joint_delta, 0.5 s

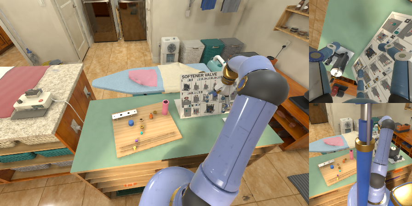R joints 43 35 16 80 -11 67 -28, 503 -291 197, -1 -2 -100, 100 4 -1, 100, tips 0 -62 147, 48 28 147, -48 28 146. Torso joints 575. Base. Camera 20 140 750, 69 -9 -72, -13 -99 0

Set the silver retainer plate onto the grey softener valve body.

R366452520612503441648473t500516500i488493500m511493500 B500500500
